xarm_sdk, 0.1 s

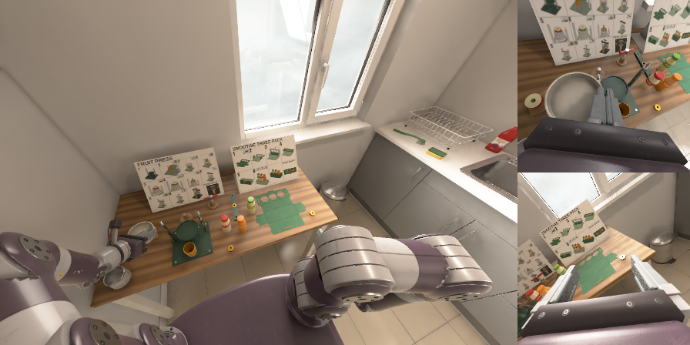R 209 -404 216, 92 -25 -29, -33 -90 -29, 94. L 448 262 237, 68 -37 -64, -47 -88 0, 4. Base. Camera 17 -28 875, 67 -24 -71, -34 -94 0
right.set_servo_cartesian([209.5, -404.5, 216.0, -134.8, -65.6, -62.8])
right.set_gripper_position(850)
left.set_servo_cartesian([448.0, 261.7, 237.5, 180.0, -50.5, -28.3])
left.set_gripper_position(35)
base.move(0.0, 0.0, 0.0)

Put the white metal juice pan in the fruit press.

right.set_servo_cartesian([209.2, -404.5, 216.0, -134.8, -65.6, -62.8])
left.set_servo_cartesian([455.8, 233.2, 269.1, 179.7, -50.8, -28.4])
left.set_gripper_position(4)
base.move(-0.1, 0.0, 0.0)
